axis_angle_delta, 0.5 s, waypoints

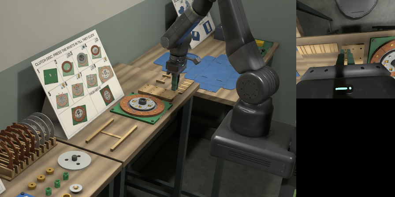R 432 -176 42, 0 0 -100, 1 100 0, 8. Base. Camera -200 1625 939, 34 -82 -45, -91 -42 7

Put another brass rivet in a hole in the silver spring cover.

position: 3.4 5.8 2.8; rotation: -0.01 0.01 1.00 16.3; gripper: 0.0
base: 0.0 0.0 0.0
